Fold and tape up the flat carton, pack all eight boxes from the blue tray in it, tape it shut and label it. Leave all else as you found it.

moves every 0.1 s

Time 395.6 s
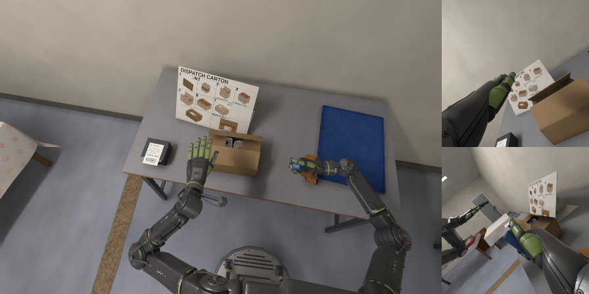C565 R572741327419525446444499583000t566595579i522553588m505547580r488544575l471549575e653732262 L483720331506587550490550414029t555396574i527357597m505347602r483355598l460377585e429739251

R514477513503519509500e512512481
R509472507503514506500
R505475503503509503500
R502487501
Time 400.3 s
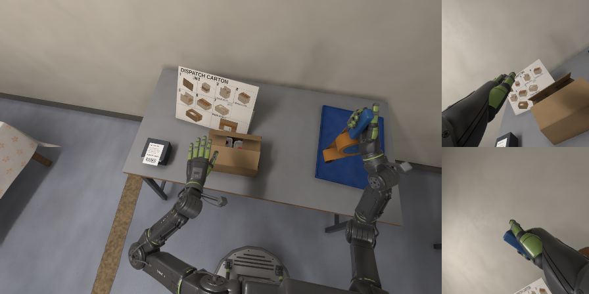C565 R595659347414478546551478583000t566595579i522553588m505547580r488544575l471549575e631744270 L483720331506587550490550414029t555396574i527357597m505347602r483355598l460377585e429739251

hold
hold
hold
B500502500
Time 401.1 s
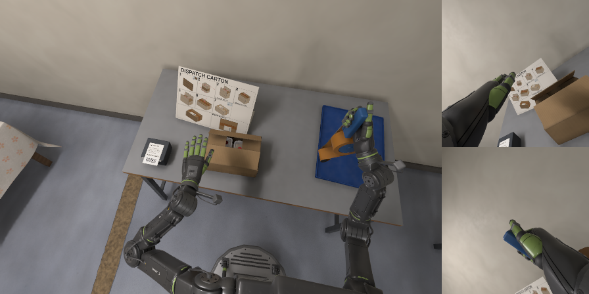C565 R589660349415477547551479583000t566595579i522553588m505547580r488544575l471549575e625744272 L477720333506587550490550414029t555396574i527357597m505347602r483355598l460377585e424739254

R495498500500500499500 B507538498
B508545498
B510550497
B511554496
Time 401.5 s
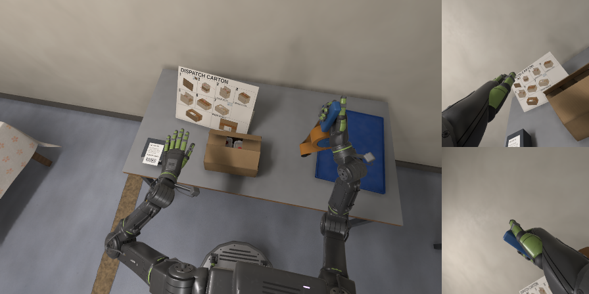C565 R570659355415477547552479583000t566595579i522553588m505547580r488544575l471549575e607745277 L458720340506587550489550414029t555396574i527357597m505347602r483355598l460377585e406739260

B511557496
B511560497
B512562497
Rr500499496 B512562496
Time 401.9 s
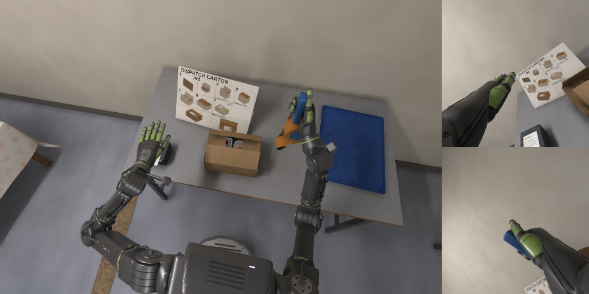C565 R546660363415477548553479582000t566595579i522553588m505547580r488544575l471549575e583745284 L434720349507587550488550414029t555396574i527357597m505347602r483355598l460377585e381739270

B512561496
B511560496
Rm500499495 B511557496
B510553497
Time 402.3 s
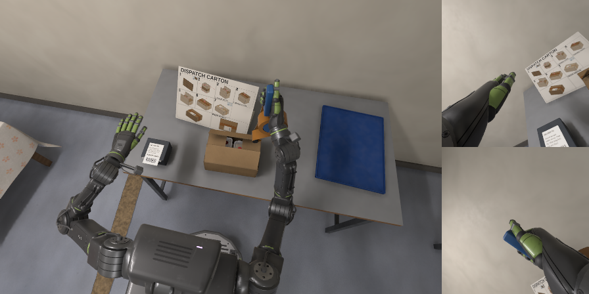C565 R522659371416477549554479582000t566595579i522553588m505546579r488544574l471549575e558745292 L410720359508587549487550414029t555396574i527357597m505347602r483355598l460377585e357739280

B509548497
B508543497
B507536498
B505529499
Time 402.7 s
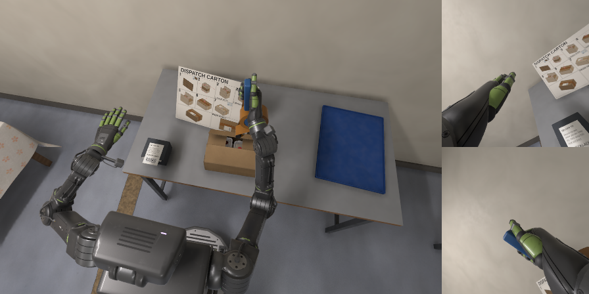C565 R506660377416477550554479581000t566595579i522553588m505546579r488544574l471549575e541745297 L394720365508587549487550414029t555396574i527357597m505347602r483355598l460377585e339739287

B504522499
B503514499
hold
hold
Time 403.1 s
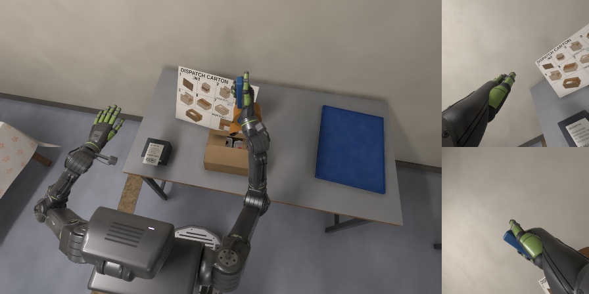C565 R502660378416477550554479581000t566595579i522553588m505546579r488544574l471549575e535745299 L389720367508587549487550414029t555396574i527357597m505347602r483355598l460377585e333739290

hold
hold
hold
hold
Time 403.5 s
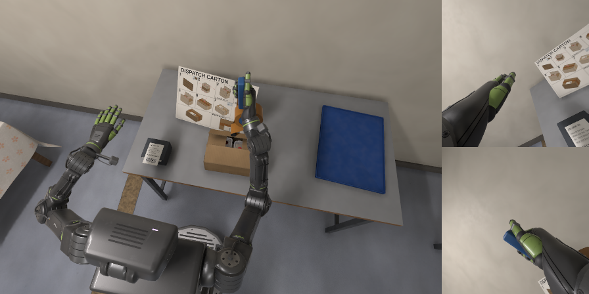C565 R503660378416477550554479581000t566595579i522553588m505546579r488544574l471549575e534745299 L390720367508587549486550414029t555396574i527357597m505347602r483355598l460377585e333739290

hold
hold
hold
R501500498 L501500498
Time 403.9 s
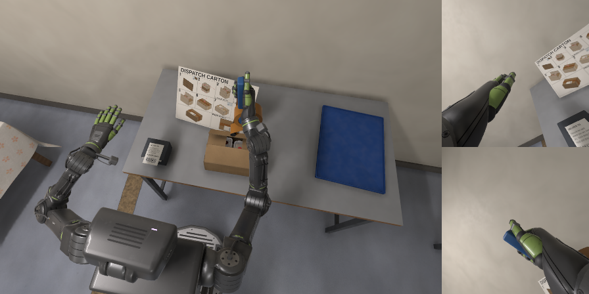C565 R503660378416477550554479581000t566595579i522553588m505546579r488544574l471549575e534745300 L390720367508587549486550414029t555396574i527357597m505347602r483355598l460377585e333739290

R500505498e500507501 L500506499e500507501
R500513498e500515501 L500514499e501516501
R500521499e501521499 L500522498e501522500
R501524499e501524497 L501525498e501524497
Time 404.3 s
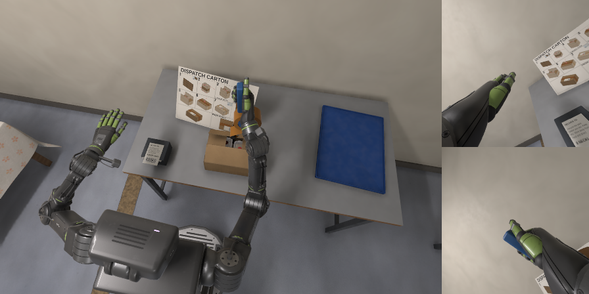C565 R502667378416477550554479581000t566595579i522553588m505546579r488544574l471549575e534751299 L390728367508587549486550414029t555396574i527357597m505347602r483355598l460377585e333745289

R501522499e501522498 L501522499e500522499
R501519498e502519500 L500519499e500520501
R500518498e502519500 L500519499e500521501
R500518498e501519500 L500519499e501521501
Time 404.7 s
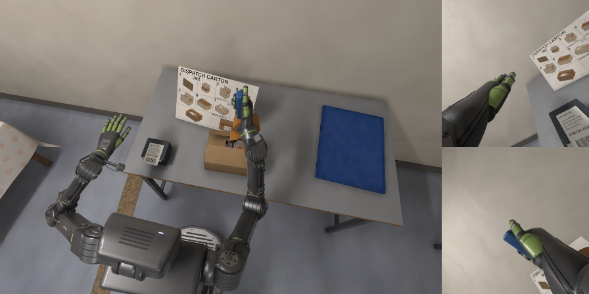C565 R502677378416477550554479581000t566595579i522553588m505546579r488544574l471549575e534761299 L390738367508587549486550414029t555396574i527357597m505347602r483355598l460377585e333755288

R500516499e501517501 L500517499e500519502
R501512499e502514504 L501512498e500516505
Re502507503 L501505498
hold
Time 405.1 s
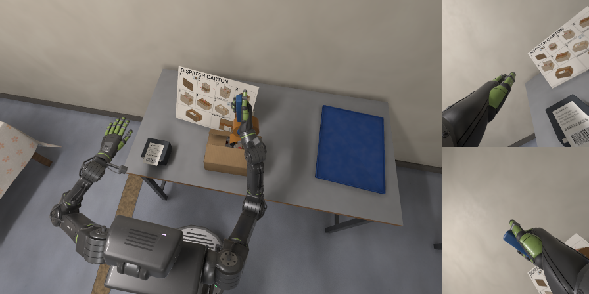C565 R503681378416477550554479581000t566595579i522553588m505546579r488544574l471549575e534767300 L390742367508587549487550414029t555396574i527357597m505347602r483355598l460377585e333761290

R500497498 L500498499
hold
hold
R509496497500500498500 L523501502500503500500
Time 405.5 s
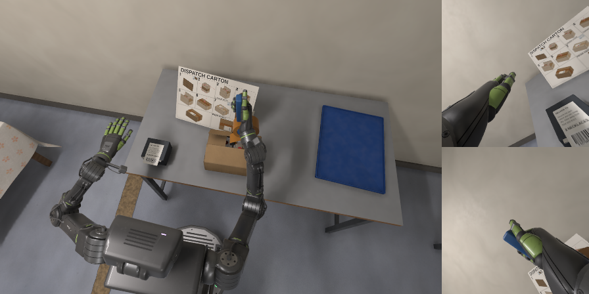C565 R503681378416477550554479581000t566595579i522553588m505546579r488544574l471549575e534767300 L391742367508587549486550415029t555396574i527357597m505347602r483355598l460377585e333761290

R517494495 L545504505499507500500
R523493496499500497500 L555504507500508501500
R522494496499500497500 L555504507500508501500
R521493494500500497500 L554504506500508500500
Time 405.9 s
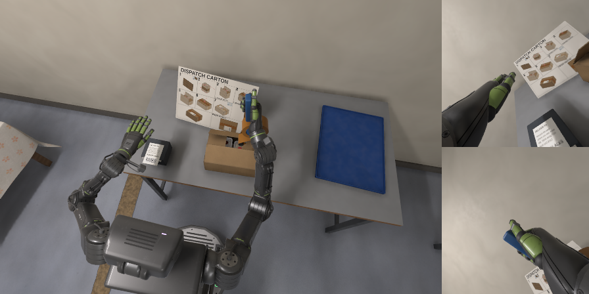C565 R512679377416480550554478581000t566595579i522553588m505546579r488544574l471549575e540764298 L414745370513587547476549416029t555396574i527357597m505347602r483355598l460377585e345764304

R519493494 L552504505500508500500
R519492495500500497500 L552505506500508500500
R519493495 L553505507499508499500
R520493495499500497500 L553504507499508499500
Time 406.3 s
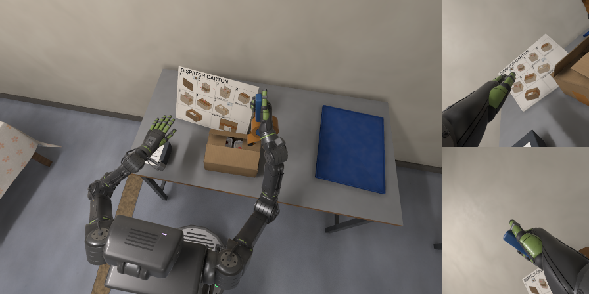C565 R520677375415481550553477582000t566595579i522553588m505546579r488544574l471549575e546761296 L438747373519588544466548419029t555396574i527357597m505347602r483355598l460377585e362767316

R520493496499500497500 L552504506500508500500
R519492495500500497500 L552505506500508500500
R519493495500500497500 L551504506500508500500
R519493495500500497500 L551504506500508499500
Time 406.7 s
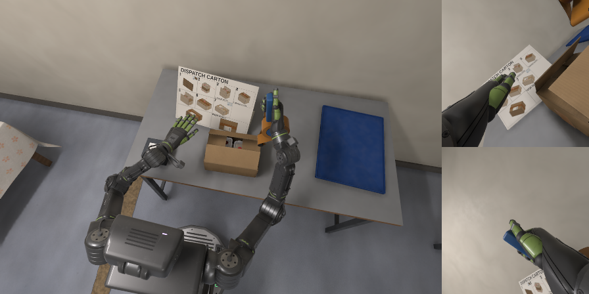C565 R530675374415484550553476582000t566595579i522553588m505546579r488544574l471549575e551757294 L461749376523588541456547423029t555396574i527357597m505347602r483355598l460377585e379767322

R520495495 L549505506500509499500
R526501494500500501500 L544506504500511499500
R532507493501500505500 L538507501500514500500
R538515492501500508500 L532508498500517500500
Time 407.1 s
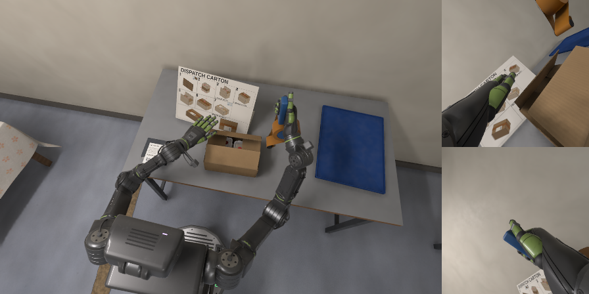C565 R543677371416478550554478581000t566595579i522553588m505546579r488544574l471549575e554758291 L481753377529589535442546433029t555396574i527357597m505347602r483355598l460377585e392765325

R543519491501500510500 L528510497499520499500
R546522491502500512500 L526510496499521499500
R543521492502500511500 L523509496500519499500
R525512495501500506500 L513505498500511499500
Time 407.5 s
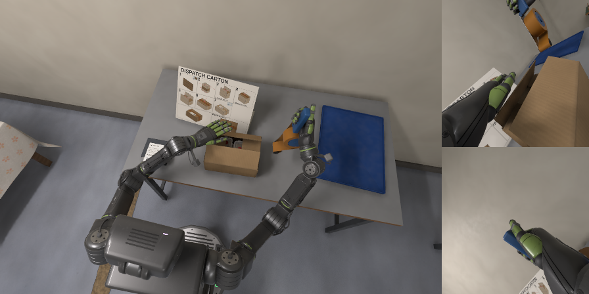C565 R563686368421463549557486581000t566595579i522553588m505546579r488544574l471549575e555765285 L493757375537589525425545451029t555396574i527357597m505347602r483355598l460377585e395764326

hold
L497498499500501499500
R496497499500500499500l500499498
hold
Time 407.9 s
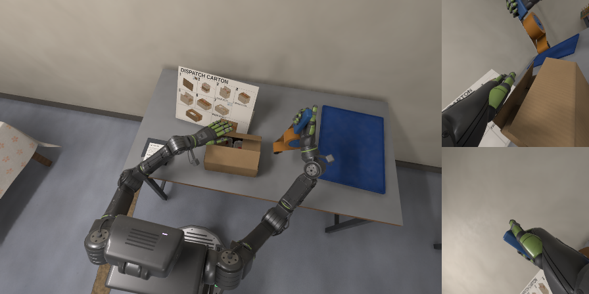C565 R563687368421462549557486581000t566595579i522553588m505546579r488544574l471549574e554766285 L493757375539589524425545452029t555396574i527357597m505347602r483355598l460377585e395763326

hold
Rr500500496
R498496499
R497496499
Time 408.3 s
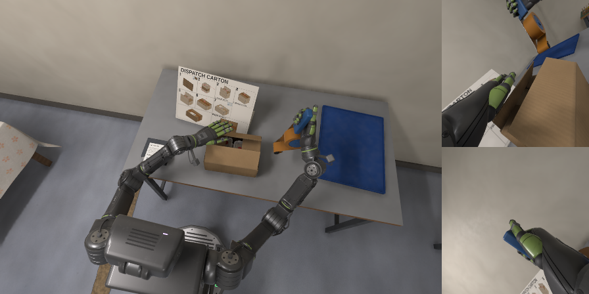C565 R563686368421462549557486581000t566595579i522553588m505546579r489544574l471549574e554766285 L493757375539589524425545452029t555396574i527357597m505347602r483355598l460377585e395764326

hold
hold
hold
R500507497500502501500 L505504506500486500500
R502517495501504502500 L511509514500471501500
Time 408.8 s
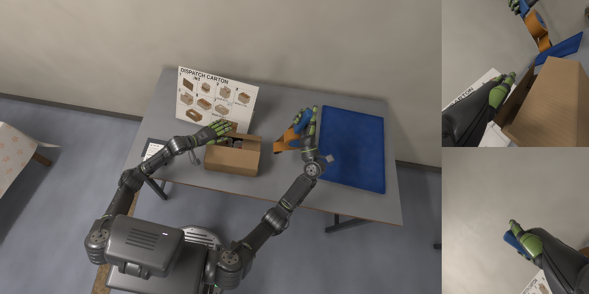C565 R563688368422461550558486580000t566595579i522553588m505546579r489544574l471549574e554767284 L494758377536589527429545446029t555396574i527357597m505347602r483355598l460377585e397764326

R503522494501505502500 L515511516500466500500
R503522494501505502500 L514510515501466500500e539497496
R502522495501505502500 L510513511501471500500e528489501
R500522497501503502500 L506515506502478500500e518487503
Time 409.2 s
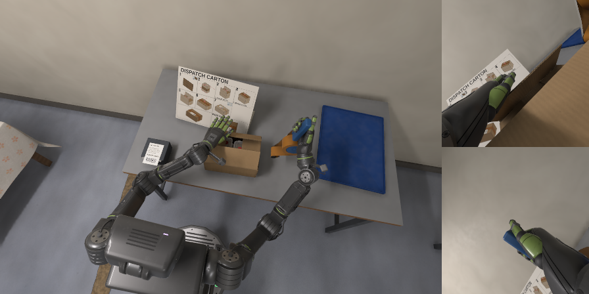C565 R566698366428457555565488575000t566595579i522553588m505546579r489544574l471549574e549776279 L500764384520590540461544419029t555396574i527357597m505347602r483355598l460377585e412764324

R499521498501502502500 L501519499501487500500e506493503
R498520499500500502500 L499521494t502500500e497499502
R498518499500500502500 L497525493500499501500e494506498
R497516500 L497526495t499500501e496510495
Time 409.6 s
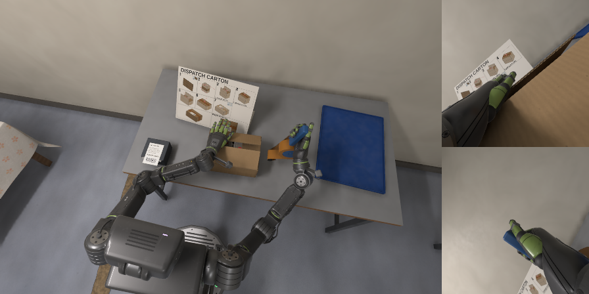C565 R566708366431454556567490574000t566595579i522553588m505546579r489544574l471549574e544782277 L500772382516589543471546416029t558397574i527357597m505347602r483355598l460377585e412763325

R497514500500500501500 L497526496e497511494
R497513500500499501500 L497525499
R497513501500500501500 L498525500t498499500
R497512501500500501500 L498523499
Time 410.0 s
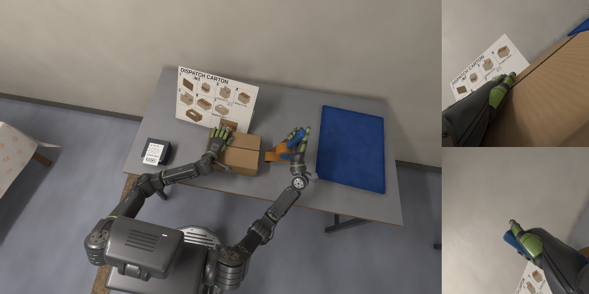C565 R565715366432452555567491574000t566595579i522553588m505546579r489544574l471549574e540786275 L500781381516589543471546416029t556396574i527357597m505347602r483355598l460377585e411767322

R498506500 L497515499
L497508500t500500501
hold
Lt500501502l501501501
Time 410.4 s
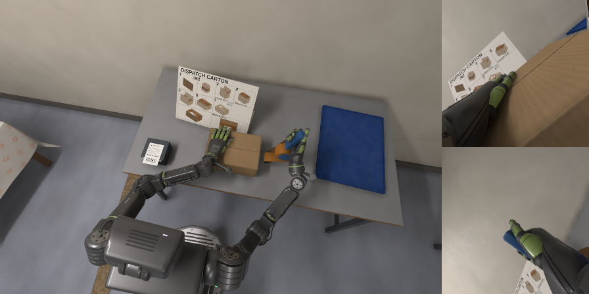C565 R565717366432451555567491574000t566595579i522553588m505546579r489544574l471549574e539787275 L500783381516589543471546416029t556396573i527356596m505347602r483355598l460377584e411768322

hold
L497507500
Lt500501502l500501501
R498498500
hold
Lt499501502
Lt501502502l500501502
Lt500501502
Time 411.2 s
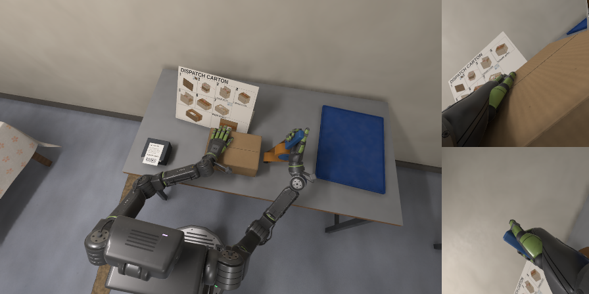C565 R565717366432451555567491574000t566595579i522553588m505546579r489544574l471549574e539786275 L500783381516589543471546416029t556396574i527356596m505347602r483355598l460377585e411768322

R494498500500501499500 Lt499501502
R486498501500502499500 Ll500501501
R481498502500502500500
R481497502
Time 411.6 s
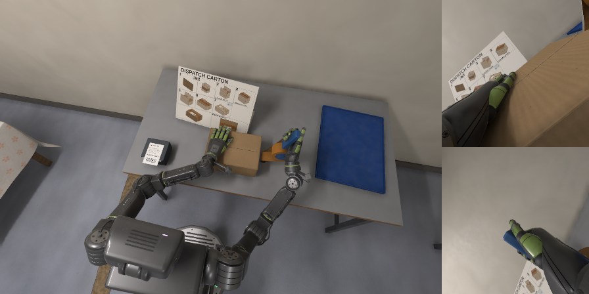C565 R560717367434451557568491572000t566595579i522553588m505546579r489544574l471549574e536788275 L500783381517589543471546416029t556396574i527356596m505347602r483355598l460377585e411768322

R484498502 Ll499500500
R487498502i500497496 Ll499501500
R489498501 Ll499501500
R493497501500500502500i500498496 Ll500501500
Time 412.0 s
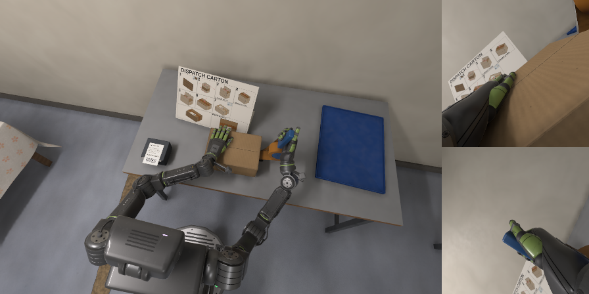C565 R556717367433453557569490572000t566595580i522551587m505545579r489543574l471549573e535789274 L500783381517589543471546416029t555396574i527356596m505347602r483355598l460377584e410768322

Ri500498496r500500496l500499498 Ll500502502
Ll500501501
hold
R497493500i500498495m500500495r500500496
R497486500
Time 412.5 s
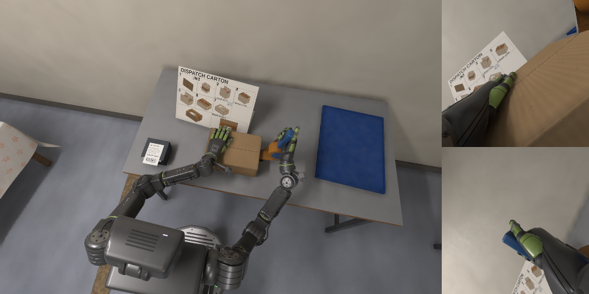C565 R555716368433454557569490572000t565595580i522550587m505545579r489543574l471548573e535789274 L500783381517589543471546416029t555396574i527356596m505347602r483355598l460377584e410768322

R494481500501500502500
R489481501500500500500i500498496m500500495r500500496
R484483503499500498500
R482484503499500496500i500498496
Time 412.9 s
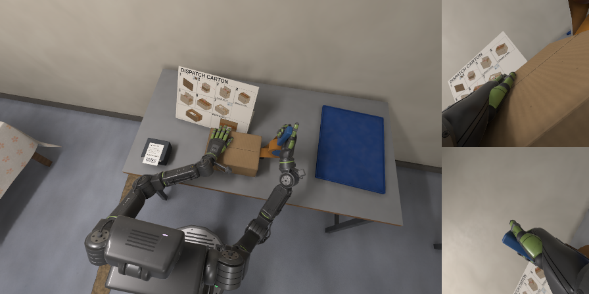C565 R552710368431457558568487572000t565595580i522549586m505545579r489543573l471548573e538786276 L500783381517589543471546416029t555396574i527356596m505347602r483355598l460377584e410768322

R480486503499500496500m500500494
R479487503499500496500i500498495r500500496
R479489504499500495500
R478491504499500495500m500500494
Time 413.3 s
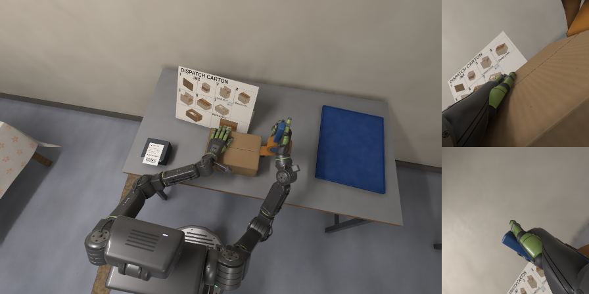C565 R545706370426467559566481572000t565596580i522549586m505544578r489542573l471548572e540784278 L500783381517589543471546416029t556396574i527356596m505347602r483355598l460377584e410768322

R477494504499499495500i500498495 Ll500500502
R477495504499499495500
R478497504499500495500 Ll501502503
R478499504498500494500 Ll500501502
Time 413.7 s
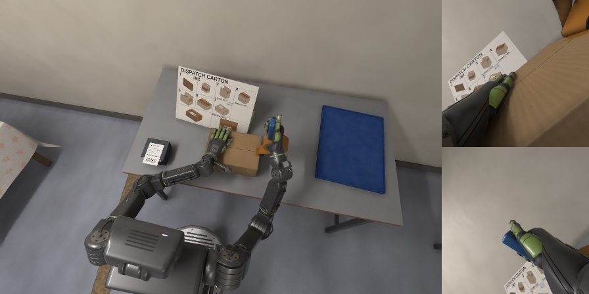C565 R536704371423477559563474573000t565596580i522548585m505544578r489542573l471548572e541782280 L500783381517589543471546416029t556396574i527356596m505347602r483355598l460377585e411768322

R478501504498500493500 Ll500501501
R478501504499500493500
R478501503499500493500i500498496m500500494r500500496
R479501503499500494500 Ll500501502
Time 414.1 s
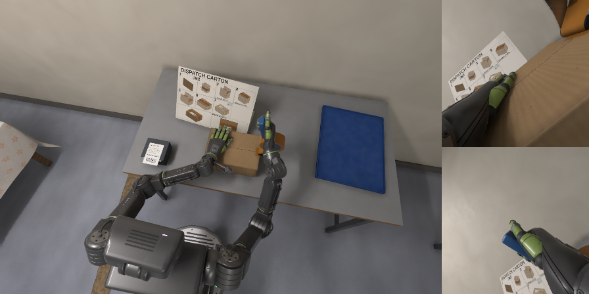C565 R527706373420489560560468574000t565596580i522548585m505544578r489542573l471548572e541781282 L500783381517589543471546416029t556396574i527356596m505347602r483355598l460377585e411768322

R479503503499500494500 Ll500502502
R479504503499500494500 Ll500501502
R479504504499500495500 Ll500501501
R478504504498500495500
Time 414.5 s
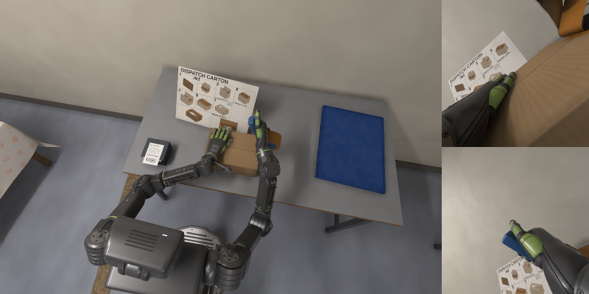C565 R519708374420499560556463574000t565596580i522548585m505543578r489542573l471548572e540780283 L500783381516589543471546416029t556396574i527356596m505347602r483355598l460377585e411768322

R478505504498500495500
R480506504499500495500
R481507504499500495500i500498496 Ll500502502
R481507503499500495500
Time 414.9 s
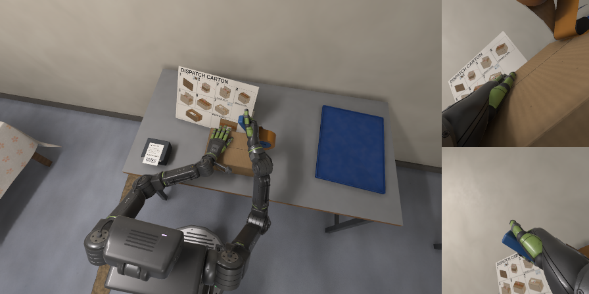C565 R510711376420509560552460575000t565596580i522547584m505543578r489542573l471548572e539779285 L500783381516589543471546416029t556396574i527356596m505347602r483355598l460377585e411768322

R481507503499500495500
R481507503499500494500
R484505503500500496500 Lt499501502
Ri500498496 Ll500502502
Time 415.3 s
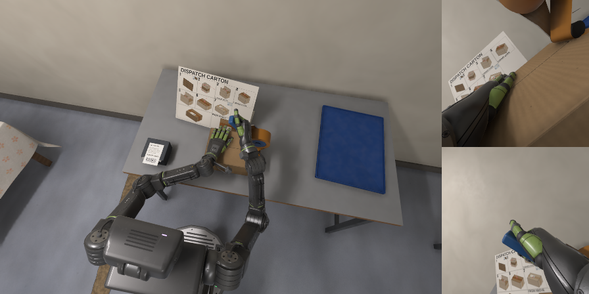C565 R503714378421518559547456576000t565596579i522547584m505543578r489542573l471548572e537779287 L500783381516589543471546416029t556396574i527356596m505347602r483355598l460377585e411768322

Lt498501502
hold
R499500499500500501500 Lt497500502
hold
Lt497500502
R493502501500500500500i500498496
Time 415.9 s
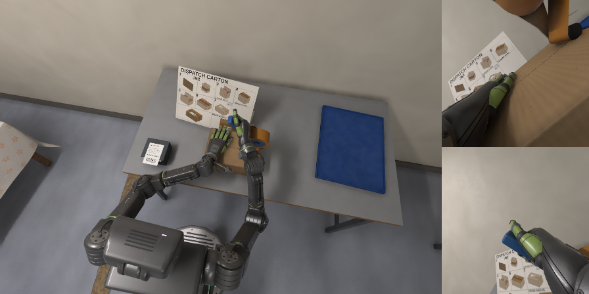C565 R503714377422518559547456576000t565596579i522547584m505543577r489542573l471548572e537779287 L500783381516589543471546416029t554396574i527356596m505347602r483355598l460377585e411768322

R480505503499500497500
R470507504499500495500 Lt497500502
R467507505500500496500m500500494l500499498
R470505504500500497500 L497501499
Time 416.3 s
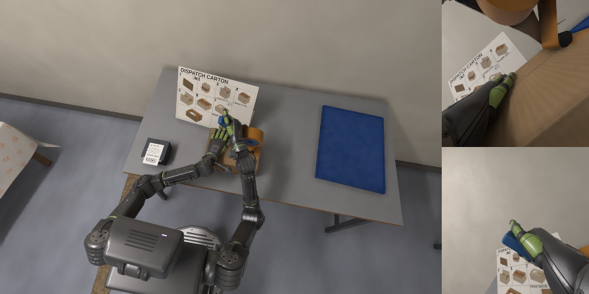C565 R492717379423525559544454577000t565596579i522546584m505543577r489542573l471548572e532780289 L500783381517589543471546416029t553395575i526356596m505347602r483355598l460377585e411768322

R475503504 L497492499
R482501503500500500500i500498496r500500496e494501503 L494486490500502501500l501502502
R489500500e503499500 L489486472500507500500t501500500l500500501
R495499498e504500498 L484493458499509500500t504500498l500498499
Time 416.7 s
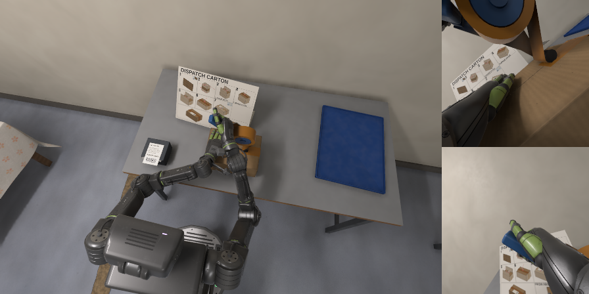C565 R485719381424528559542453577000t565596579i522546584m505543577r489541572l471547572e529779292 L498779376517589542467545417029t552396576i526356596m505347602r483355598l460379587e407769322

R496498498e500501499 L483497452499511501500
R497498500i500498496e497502499 L482499450499511501500l500499498e471510495
Re496502499 L482500451499511500500t501500500l500498498e472509494
R497499500 L484502455499510500500t501501500e476509493
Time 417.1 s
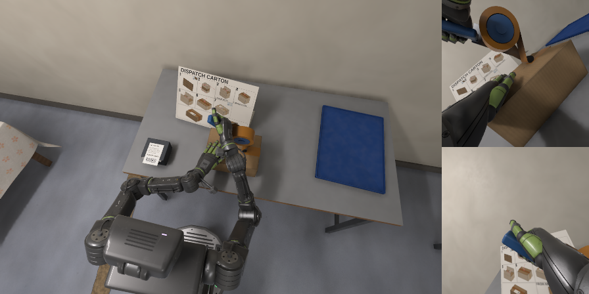C565 R484718381424528559543453577000t565596579i522546584m505543577r489541572l471547572e530779292 L490779355523589538454545423029t556396574i526356596m505347602r483355598l460378586e395773320

R495499500 L487505462499509501500l500499499e481508493
R493499500e496502500 L491509474499506501500t499499500l499499498
R490499501e497501501 L495514488
R484500502e497499503 L498514496t500499500
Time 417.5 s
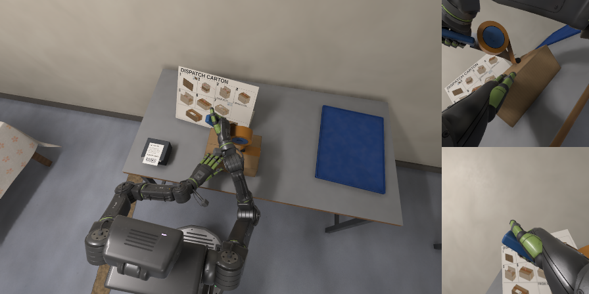C565 R481718381424528559543453577000t565596579i522546584m505543577r489541572l471547572e528778293 L486782344526590536448544427030t556396574i526356596m505346601r483355597l460378586e388777317

R477500503e495497505 L499510499t501500500l501500500
R472501505e495495507 Ll501500500
R469501506500500500500e496493509 Ll500500499
R469502506i500498495e496491510 Lt499500500i500502503m500503504
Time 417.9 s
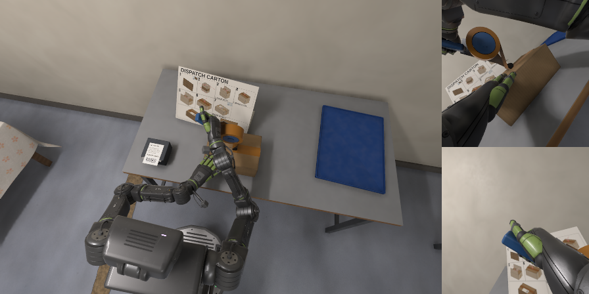C565 R470719384424529559542453577000t565596579i522546583m505543577r489541572l471547571e527775296 L486783344527589537448546428031t556396574i527355594m505345599r483353595l460377585e388777316

R468501505e495490510 Li500503504r500503503
R468501504500500501500r500500496e495489511 Lm500504505l500501500
R468501505500500500500e493489511 Lr499504504l500500499
R469501505m500500494e488491510 Li501504504l500500499
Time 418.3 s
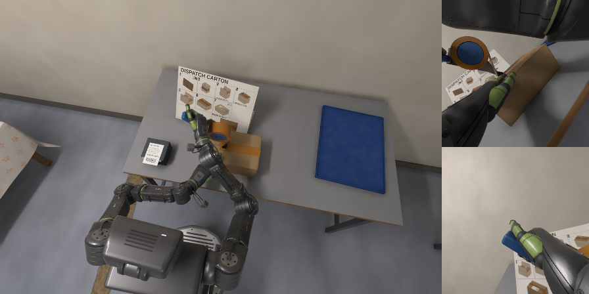C565 R456720386425531558541452578000t565596579i522545583m505542577r489541572l471547571e526769302 L486783344527589538448546428031t556396574i527355595m505345600r482354596l460377585e387778316

R469501505e480496508 Li501504505m499504505l500500499
R468501505500500501500e474500507 Li501504505m499505505r500504504l499500498
R468502505500500500500e472501506 Li500505505r500504505l499499497
R475501504r500500496e478501504 Li501504504l499499496
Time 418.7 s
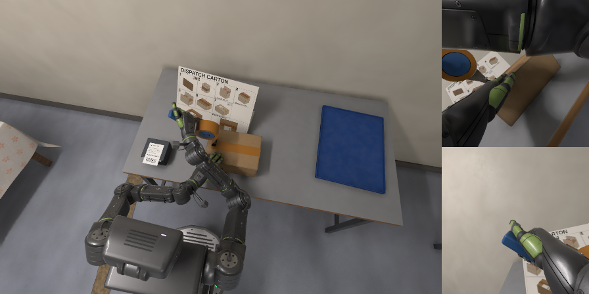C565 R443721389425532558540452578000t565596579i522545583m505542577r489541572l471547571e516766306 L486783344527588538448547428031t556396574i527355596m504346600r482355596l460377585e387777316

R488500501e488503500 Li500504505m500505506l499498495
Re496504498 Li500505506l499498496
L500506499497500502500l501501502
Li500506506m499506507r499505506l501501503
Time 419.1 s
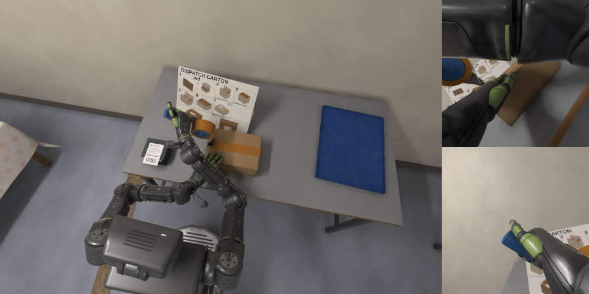C565 R439721389426533558540451578000t565596579i522545583m505542577r489541572l471547571e514766306 L486783344527588538448547428031t556396574i527355596m504345601r482354596l459375581e387777316

Li501505505l501502504
R496500499 Li501506506l500501502
R489502497500501500500 Lm500505506r500505505
R482504496500500499500
